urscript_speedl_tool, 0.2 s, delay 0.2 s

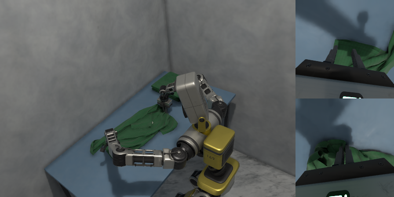R -33 1389 1589, -1 100 0, 80 0 -60, 6. L -391 1356 1159, -4 100 3, -59 -5 80, 43. Base. Camera 1404, -8 61 79, 99 13 0

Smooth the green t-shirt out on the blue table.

speedl(in_tool([0.000, 0.000, 0.000, 0.00, 0.00, 0.00]), a=5) # right
rq_move(238) # right
speedl(in_tool([-0.002, -0.003, 0.000, -0.03, 0.02, -0.01]), a=5) # left
rq_move(154) # left
set_base([0.000, 0.000, 0.00])
